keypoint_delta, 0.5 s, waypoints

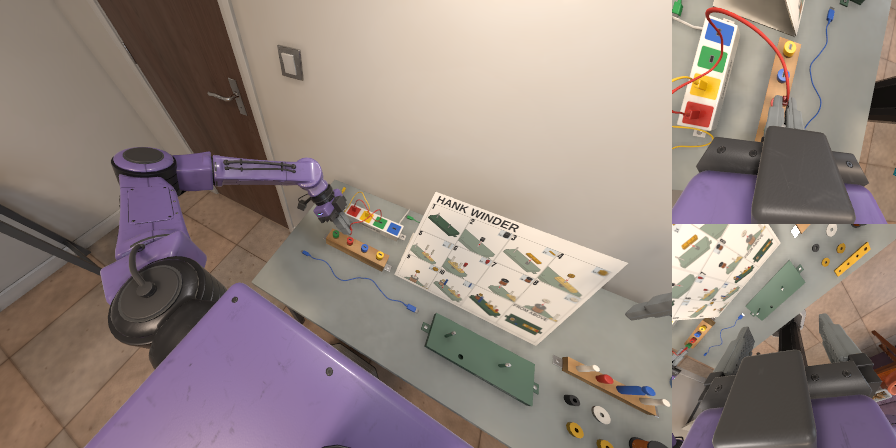R 455 328 33, 0 100 0, 48 0 -88, 94. L 34 588 388, 53 79 -32, -43 -8 -90, 7. Base. Camera 713, 0 82 57, 100 0 0

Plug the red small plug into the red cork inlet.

L499531502509499508505494494 B500500500
